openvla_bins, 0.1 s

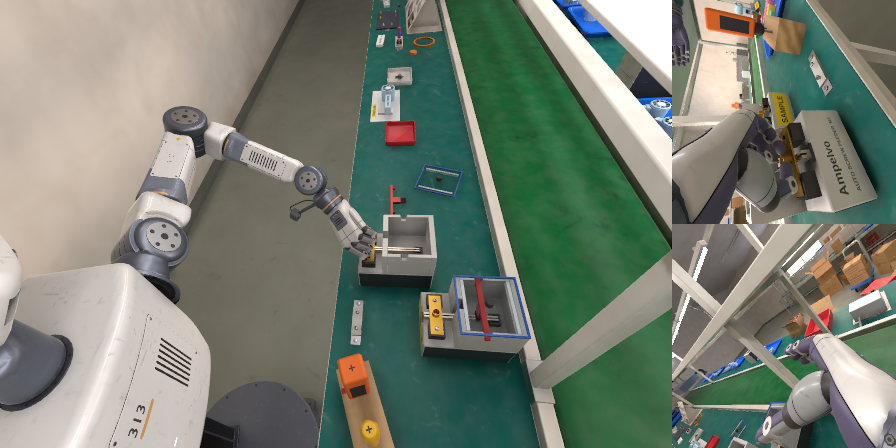R 184 246 273, 13 -66 74, 98 -5 -21, 96, tips 15 -12 123, 21 106 124, 4 106 125, -13 107 122, -28 104 102. L 88 56 824, 74 39 55, -12 -72 68, 4, tips 18 -33 107, 18 -59 108, 6 -44 67, -10 -42 59, -22 -40 54. Camera 774, -12 -63 -76

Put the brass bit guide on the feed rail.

128 128 128 128 128 128 255 128 128 128 128 128 128 128 128 128 128 128 128 128 128 128 128 128 129 130 128 127 0 128 128 128 128 128 128 128 128 128 128 128 128 128 128 128
